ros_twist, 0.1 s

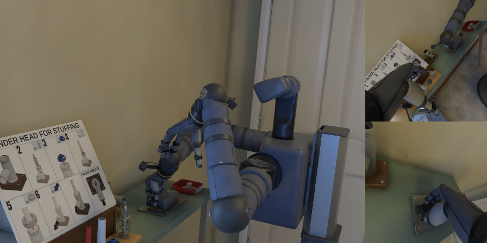R 494 61 43, 0 0 -100, 81 -59 0, 11, tips 13 28 124, 16 64 125, 6 43 65, -9 40 58, -21 40 53. L 250 350 317, 0 0 -100, -94 34 0, 96, tips 15 12 123, 21 -106 124, 4 -106 125, -13 -107 122, -28 -104 102. Base. Camera -262 1520 669, 40 -90 -19, -91 -42 7

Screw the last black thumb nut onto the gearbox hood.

right_twist: {linear: {x: 0.000, y: 0.000, z: 0.000}, angular: {x: 0.00, y: 0.00, z: 0.00}}
right_gripper: {position: 0.000}
right_thumb: {thumb_x: -0.014, thumb_y: -0.069, thumb_z: 0.015}
right_index: {index_x: -0.012, index_y: 0.060, index_z: 0.015}
right_middle: {middle_x: 0.001, middle_y: 0.000, middle_z: 0.018}
right_ring: {ring_x: 0.001, ring_y: 0.000, ring_z: 0.009}
right_little: {little_x: -0.003, little_y: -0.002, little_z: 0.014}
left_twist: {linear: {x: 0.000, y: 0.000, z: 0.000}, angular: {x: 0.00, y: 0.00, z: 0.00}}
left_gripper: {position: 0.096}
left_thumb: {thumb_x: 0.000, thumb_y: 0.000, thumb_z: 0.000}
left_index: {index_x: 0.000, index_y: 0.000, index_z: 0.000}
left_middle: {middle_x: 0.000, middle_y: 0.000, middle_z: 0.000}
left_ring: {ring_x: 0.000, ring_y: 0.000, ring_z: 0.000}
left_little: {little_x: 0.000, little_y: 0.000, little_z: 0.000}
cmd_vel: {linear: {x: 0.000, y: 0.000}, angular: {z: 0.00}}
